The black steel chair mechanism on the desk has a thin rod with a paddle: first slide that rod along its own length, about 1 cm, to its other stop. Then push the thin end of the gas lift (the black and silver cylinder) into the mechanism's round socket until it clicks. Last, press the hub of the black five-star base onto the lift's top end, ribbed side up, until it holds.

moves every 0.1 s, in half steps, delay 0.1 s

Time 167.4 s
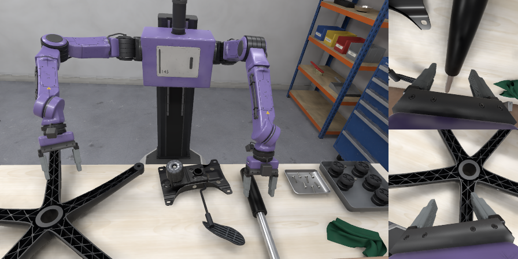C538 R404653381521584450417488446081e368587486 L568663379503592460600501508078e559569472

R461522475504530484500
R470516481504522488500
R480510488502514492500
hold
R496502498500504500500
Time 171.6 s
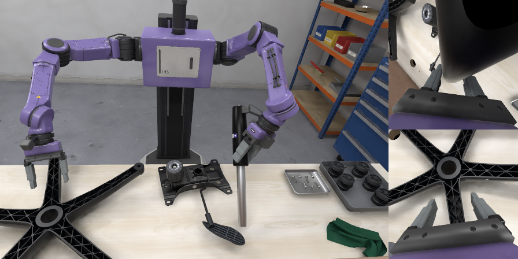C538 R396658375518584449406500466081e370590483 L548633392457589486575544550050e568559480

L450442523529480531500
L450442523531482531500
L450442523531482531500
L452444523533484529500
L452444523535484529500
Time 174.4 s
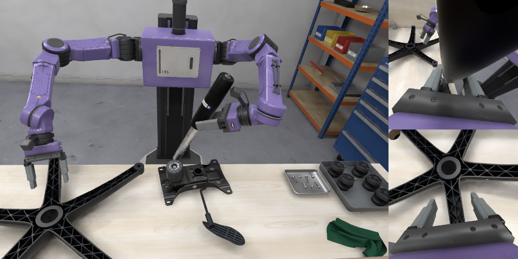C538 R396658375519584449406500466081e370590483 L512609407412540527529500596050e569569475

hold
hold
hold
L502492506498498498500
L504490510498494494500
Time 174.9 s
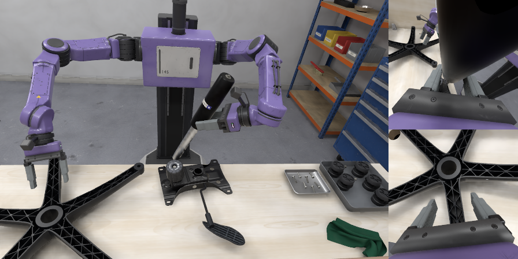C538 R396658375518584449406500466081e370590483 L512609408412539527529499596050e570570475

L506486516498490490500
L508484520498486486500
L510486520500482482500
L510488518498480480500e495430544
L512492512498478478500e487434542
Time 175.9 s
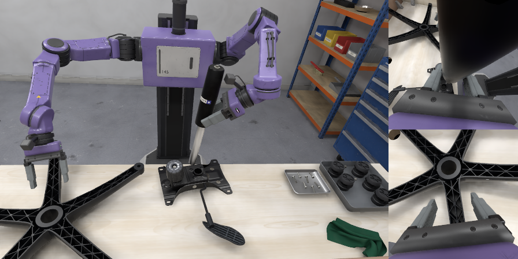C538 R396658375518584449406500466081e370590483 L516608410422563503503499600050e567549487

L508504486498486486500e482488504
L506500490498490490500e486490504
L504496496e492494502
Le498498500
hold
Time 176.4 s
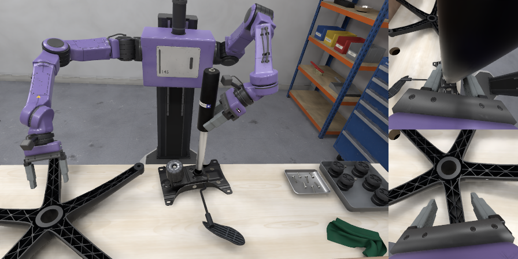C538 R396658375519584449406500466081e370590483 L517610407429570497495500600050e563546489

L500494502
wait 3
L498502502
L496510500
L494516500
L496514500
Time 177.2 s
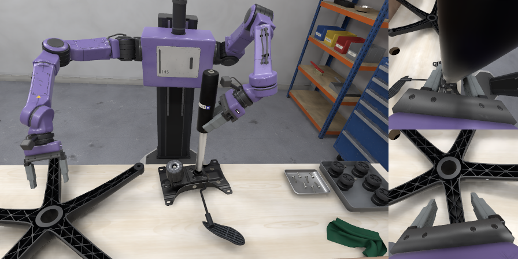C538 R396658375518584449406500466081e370590483 L516612407429570496495500600050e563546488

L498510502
L502510504
L502510504
L502508504
L500504502
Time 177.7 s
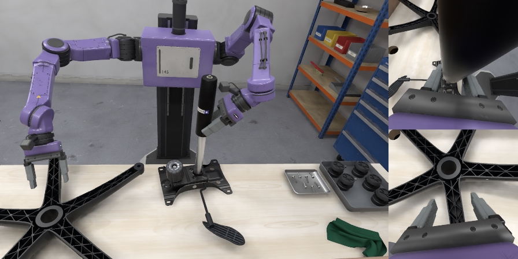C538 R396658375519584449406500466081e370590483 L516615407429570497495500600050e563547487

hold
hold
hold
L502504502
L502514502
L502524502
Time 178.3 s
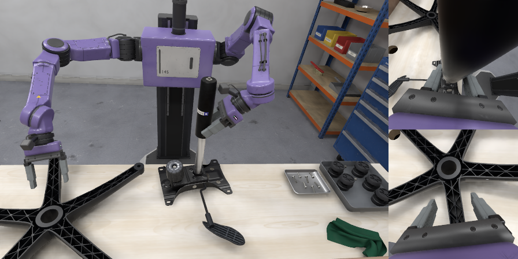C538 R396658375519584449406500466081e370590483 L516617406429570496495500600050e563548487

L502524502
L502522502
L502518502
L502514504
L500510502
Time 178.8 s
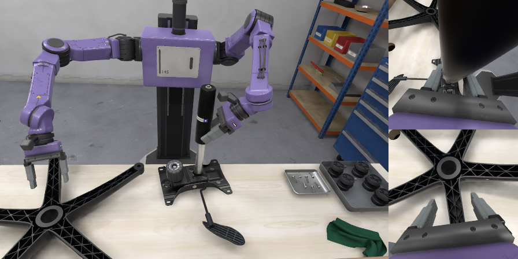C538 R396658375519584449406500466081e370590483 L516623406429570497495500600050e563550485

L500510502
L500510500
L500512500
L500518500
hold
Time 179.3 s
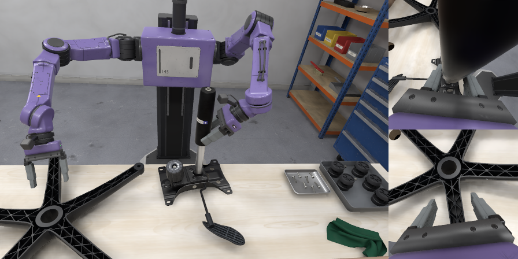C538 R396657376519584449406500466081e370590483 L516624406428569496495500600050e564551484

L500518498
hold
hold
L498516500500500496516
L498510502500500498500
L496514502500500502500
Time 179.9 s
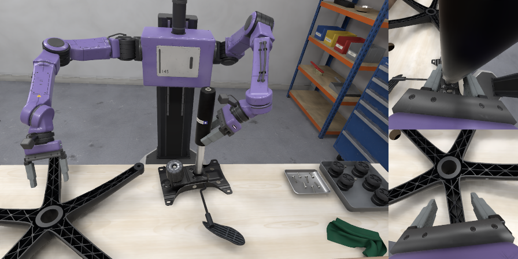C538 R396657376519584449406500466081e370590483 L516625407428569497495500600063e564552484

L494508502498500510500
R500498502 L492518504498500520500
L490528502499500528497
L486540500499500536500
L484544498499500540500
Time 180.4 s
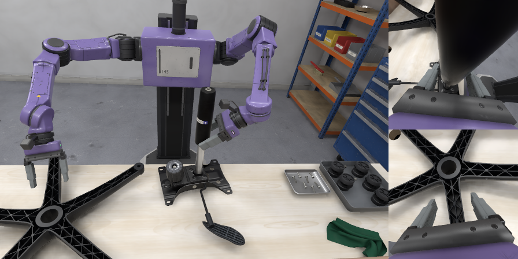C538 R396657376519584449406500466081e370590483 L514629407421561496495500600066e567555482

L484542498499498540500
L488534500497498536500
L490526500497498528500
L494518500498500520500
L496512500
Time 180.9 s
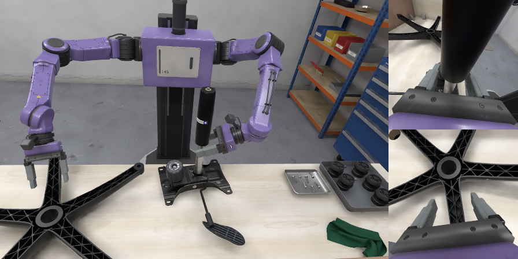C538 R396657375519584449406500466081e370590483 L511637407408539495494500600063e576568478

L498506500500500506500
hold
L500500502500500500489
L500500502500500500500
L500500500
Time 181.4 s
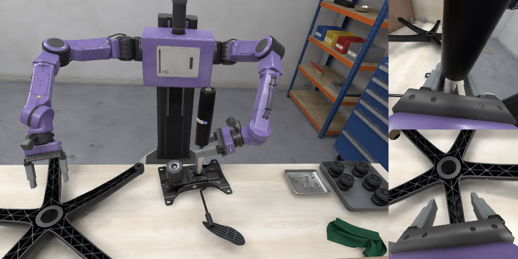C538 R396657375519584449406500466081e370590483 L511638407407535495495500600052e577571477

hold
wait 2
L500500500500500500460
L500500500500500500460
L500500500500500500460
L500500502
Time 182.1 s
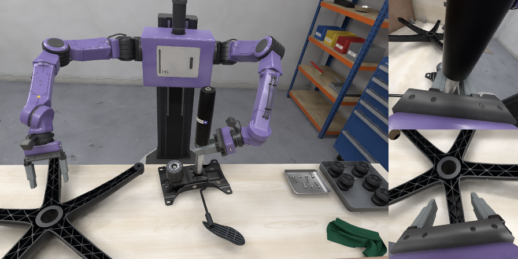C538 R396658375519584449406500466081e370590483 L511638406407535495495500600031e577571477

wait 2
L500496502
L500492502
L500486500
L500482500
L500478500
hold
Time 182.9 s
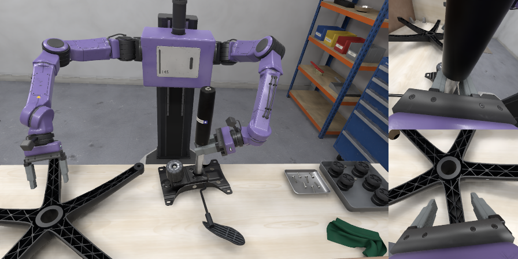C538 R396658375518584449406500466081e370590483 L511637406407536495495499600031e577570477

hold
hold
hold
hold
R496514508504500502500 L500492504500500500540
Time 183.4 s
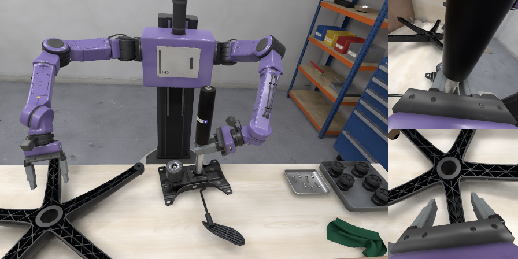C538 R396658375518584449406500466081e370590483 L511637406407536495495499600031e577570477

R496534512510500504497 L502496504500500500540
R496556510512500504500 L514500506502496498535
R498568500510500504497 L532502505502490500500
R504566492 L558490505502486500500
R504552490 L576478514500486500500
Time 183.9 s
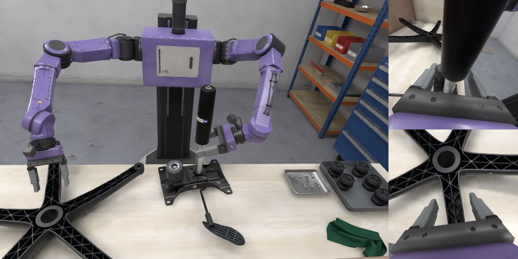C538 R395665376517587454406500466076e372592480 L512635406407536493493500600075e578569478

R504530494 L577474540502488496500e543454553
R502512498500500500460 L563480571502492492500e539440565
R500502500500500500460 L534494601504494486500
R500500502502500500460 L508504620506498482500
R504500512500498500490 L481510630506498478500
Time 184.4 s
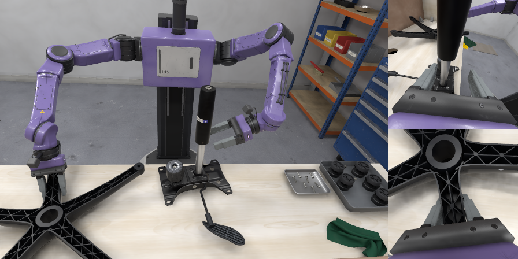C538 R396672375517588455406500466045e375595477 L526631416409539486484499599075e587559490

R509500526500496500490 L459512629507498474500
R515500542500492500490 L436510617507498470500
R521498556502490500500 L416508602509498466503
R523498566502486500500 L397504574509498464500e402426524
R525500570500484500500 L385504546509496464500e378436508
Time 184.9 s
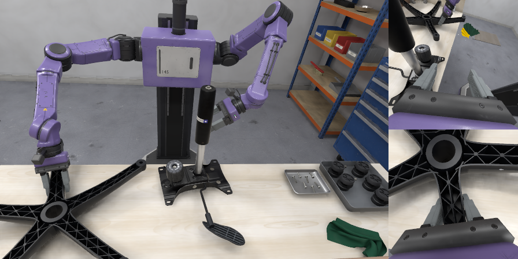C538 R398672380517588455407500463046e371593481 L517633440418555486481498598078e584543504

R528498577500476500500 L378504516507496466500e360450495
R530498579500472498500 L382504496507496470500e360468489
R521498560500478498500 L414502492506498478500e422490484
R515496534 L454500493e496510482
Le556522481
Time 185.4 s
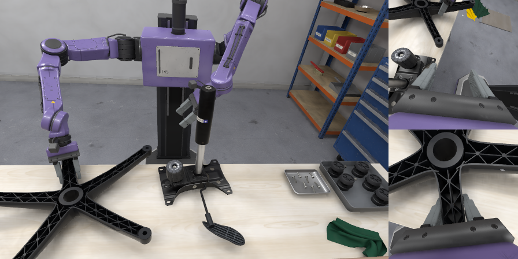C538 R402673394522588458412499452046e364593491 L494634444434574488478497598078e558534504

Le574528481
Le572532483
Le566532485
Le560534485
Le554534487
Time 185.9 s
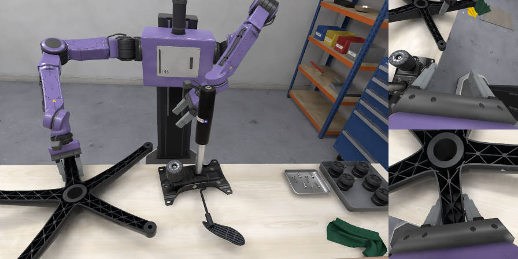C538 R403672395523588458413500451045e364593492 L492634444435575488478497598078e570539500

Le552534487
R502496502500498500500 L500500500e544534487
R504496518500488500500 L470502487500498492500e487514474
R509498538500476500500 L433506467502496482500
R513498556500464498500 L403510448505496474500
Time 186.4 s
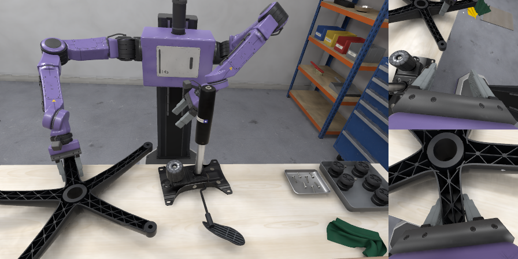C538 R403672396523588459413499450045e364593492 L491634444436576488478497597078e579546497

R511498562500458498500 L393516436505494470500
R511498558500456498500 L398522424505494468500
R513496550500454500500 L410530418505494468500
R513494538500454500500 L430536417505494470500e359554459
R511496530502458500500 L448542423503494472500e389568460
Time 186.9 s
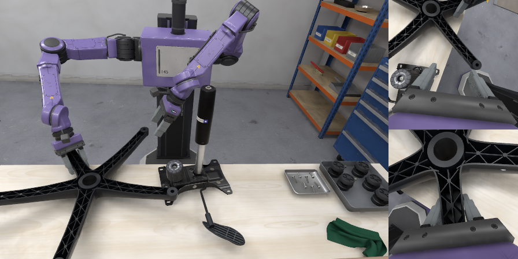C538 R405673406535588467431500428046e360594499 L471638430453588489474498596078e546545488

R508496524500462500500 L469540437502496476500
R510496524500460500500 L483534452502496482500
R511496526500456498500 L493522472500498488500
R511494526500458498490
R510496524500462496490
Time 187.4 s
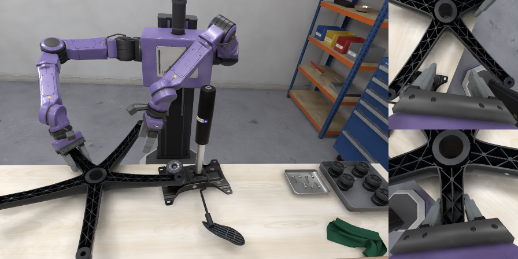C538 R406673410539588475447499415050e360595499 L464646417469595491471499596078e529557481

R510496522500464496490
R510496520500466496490
R510496520500468496490
R510496516500472496490
hold
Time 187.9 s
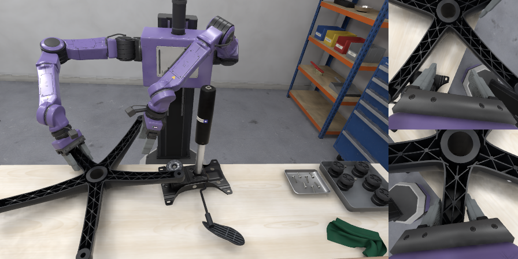C538 R406672412541589480457500409054e360594499 L464646416470595491471500596078e528558481

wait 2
R510498514
hold
L504496502
hold
L504498502
hold
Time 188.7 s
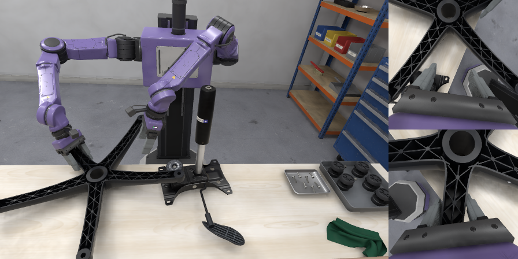C538 R406672413541589481459499409055e360594499 L464646416470595491471500596078e528558481

L502498504
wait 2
R508496512500482492500 L500498502500500502500
R504498512500486492500 L498500502498500504500
R500498510500492494500 L496502500498500508500
R494498506500498496500 L492504500496500510500
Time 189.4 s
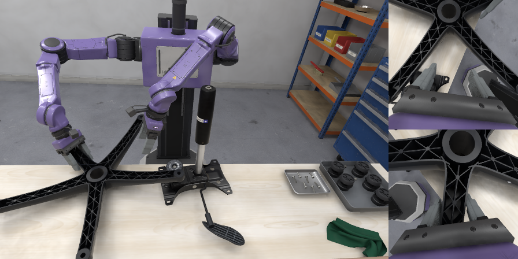C538 R406672413541589481459499409055e360594499 L464646416468594490470500596078e529558481

R488498502500506496500 L490504500496500512500
R482500498502514498500 L486506498494498514500
R476502494502522500500 L486506496494498516500
R472502493502528502490 L486508496494498516500
R472502491500530502490 L488508496496500516500
